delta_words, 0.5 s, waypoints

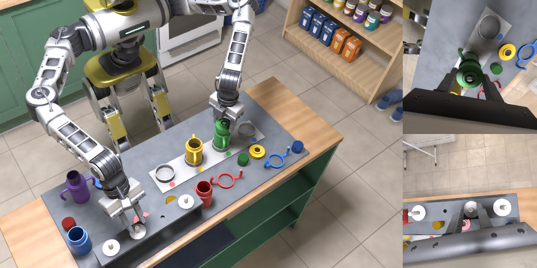R -143 1022 477, 31 89 -32, -73 1 -69, 31. L 120 1048 864, 0 100 0, 77 0 -63, 57. Base. Camera 1185, 3 79 61, 100 -4 0

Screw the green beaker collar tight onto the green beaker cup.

L down 24 cw 14 close 10 B500500500
